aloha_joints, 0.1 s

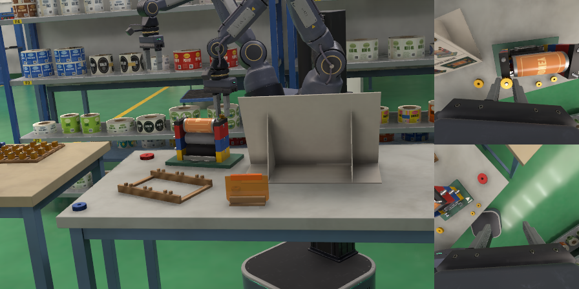R joints 33 13 24 90 -26 76 -4, 428 -375 322, 0 0 -100, 0 -100 0, 70. L joints -40 41 -15 103 -11 47 53, 414 21 177, -1 1 -100, 29 -96 -1, 26. Torso joints 595. Base. Camera 1567 1494 565, -58 -77 -26, -78 62 -8
[-0.699, 0.714, -0.259, 1.802, -0.193, 0.828, 0.922, 0.23, 0.584, 0.224, 0.427, 1.573, -0.452, 1.324, -0.066, 0.64, 0.595, 0.000, 0.000, 0.000]

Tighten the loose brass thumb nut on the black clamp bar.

[-0.629, 0.708, -0.166, 1.795, -0.268, 0.850, 0.635, 0.00, 0.584, 0.225, 0.427, 1.573, -0.453, 1.324, -0.066, 0.64, 0.595, 0.000, 0.000, 0.000]
